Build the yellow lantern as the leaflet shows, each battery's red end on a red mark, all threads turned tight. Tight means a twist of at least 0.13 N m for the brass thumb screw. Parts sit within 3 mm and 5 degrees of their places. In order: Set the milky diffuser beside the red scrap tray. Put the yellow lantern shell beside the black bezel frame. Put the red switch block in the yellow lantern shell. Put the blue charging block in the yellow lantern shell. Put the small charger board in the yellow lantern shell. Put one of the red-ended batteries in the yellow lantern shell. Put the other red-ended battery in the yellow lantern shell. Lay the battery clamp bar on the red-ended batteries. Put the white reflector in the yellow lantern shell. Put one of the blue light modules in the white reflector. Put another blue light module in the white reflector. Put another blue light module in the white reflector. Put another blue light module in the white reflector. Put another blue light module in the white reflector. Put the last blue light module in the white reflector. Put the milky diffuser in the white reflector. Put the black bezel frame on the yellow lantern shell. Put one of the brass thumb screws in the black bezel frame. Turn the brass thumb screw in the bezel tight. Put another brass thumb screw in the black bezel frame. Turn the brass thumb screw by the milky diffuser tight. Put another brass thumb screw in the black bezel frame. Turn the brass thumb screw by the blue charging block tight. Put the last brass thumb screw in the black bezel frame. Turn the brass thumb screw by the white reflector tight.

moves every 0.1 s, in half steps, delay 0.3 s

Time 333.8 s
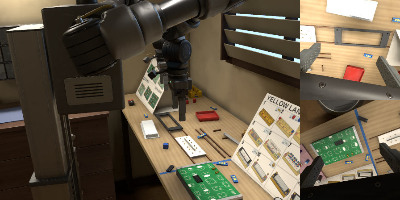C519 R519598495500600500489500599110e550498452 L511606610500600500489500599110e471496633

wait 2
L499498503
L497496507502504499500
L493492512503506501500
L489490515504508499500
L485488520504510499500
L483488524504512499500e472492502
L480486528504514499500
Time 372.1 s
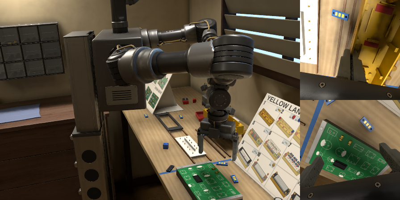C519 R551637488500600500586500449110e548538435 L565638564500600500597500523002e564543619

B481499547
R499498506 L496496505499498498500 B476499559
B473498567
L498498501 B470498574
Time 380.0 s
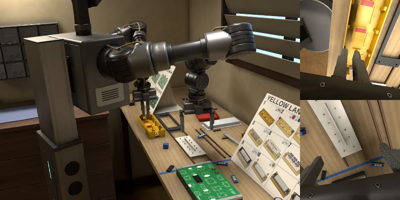C519 R544636539500600500600500502110e569539492 L491640601501600500598499519011e488544656

B528499439
B523499447
B517499461
B509500478
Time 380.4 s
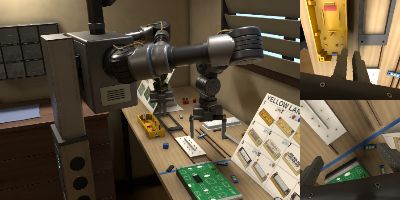C519 R551637522500600500599500483110e566539471 L512640593500600500600500499011e518544647

hold
R496496505 L495498503
hold
R501500502
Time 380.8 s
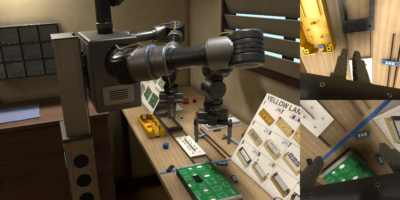C519 R553637515500600500597500476110e564539464 L519640589500600500600500492011e528544643

hold
hold
hold
L498500501
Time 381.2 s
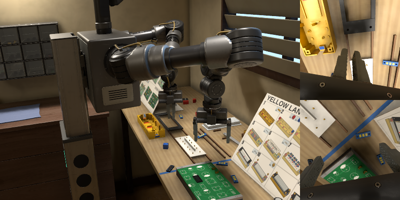C519 R552637516500600500597500476110e564539464 L518640590501600500600499492011e528544643

hold
hold
hold
L510500522
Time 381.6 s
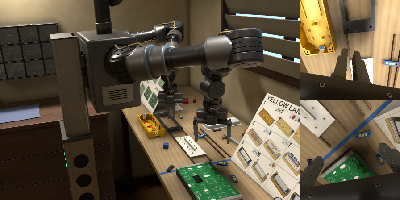C519 R552637516500600500597500476110e564539464 L518640590501600500600499492011e528544643

L524500549500500500505
L543500584
L555500605500500500510
L564500621
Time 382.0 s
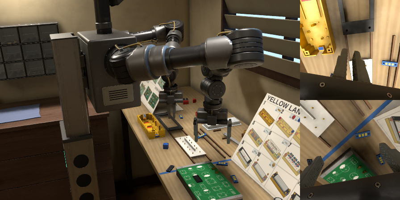C519 R552637516500600500597500476110e564539464 L520640593501600500600499492011e527544647

L564500626500502500504
L565498627e450488593
L566498625500502500504
L567498626
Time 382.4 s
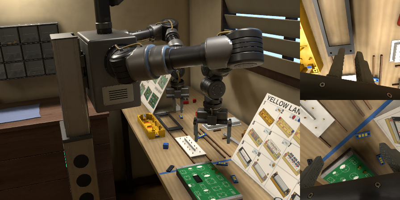C519 R552637516500600500597500476110e564539464 L529640611500600500600500492025e522544662

L564500626500500500504
L564500628502500499500
L561500628
L555500630502502499500e474496530
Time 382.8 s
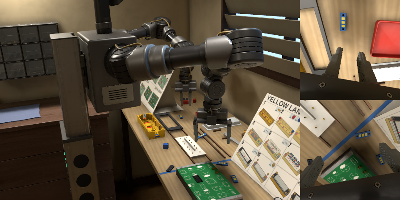C519 R552637516500600500597500476110e564539464 L542640635500600499600500490033e513542678

L552498632500502500503e480492521
L543498633
L535500639
L525502638502500499500e483520521
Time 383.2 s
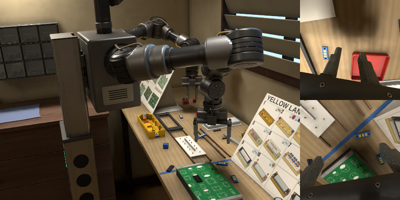C519 R552637516500600500597500476110e564539464 L553640659500600500599500490036e507542686

L516506637e486528519
L511516619e495536511
L508530596e506542501
L506540559e510548493
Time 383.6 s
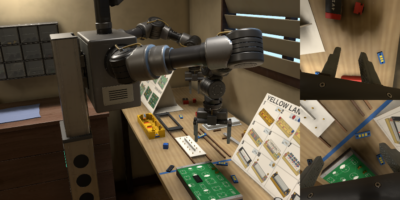C519 R552637516500600500597500476110e564539464 L559640685500600499599500489036e504543690

L502540528e507540495
L502528506e506524498
hold
hold
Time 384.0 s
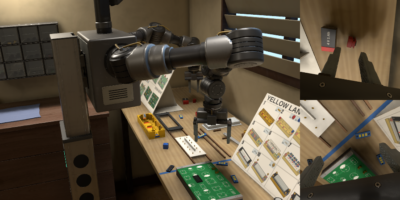C519 R552637516500600500597500476110e564538464 L560645701500600499599500489036e504550690

hold
hold
L502518499
L504536499
